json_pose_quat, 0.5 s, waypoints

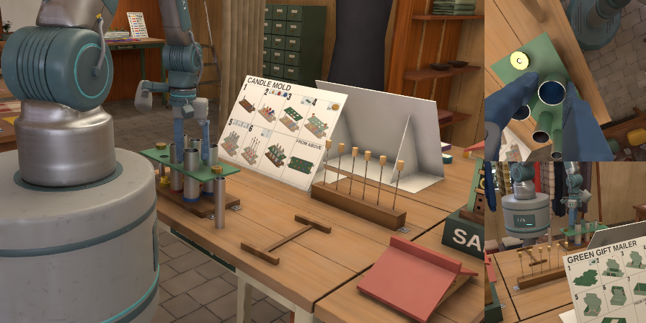R 295 329 135, -1 -1 -100, -94 35 1, 46. Base. Camera 60 -791 522, 31 89 -33, 95 -32 3
{"arm": {"position": [0.295, 0.329, 0.135], "rotation": [0.006, 0.570, -0.821, 0.000], "gripper": 0.046}, "base": [0.000, 0.000, 0.000]}

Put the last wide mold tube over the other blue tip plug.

{"arm": {"position": [0.294, 0.328, 0.170]}}
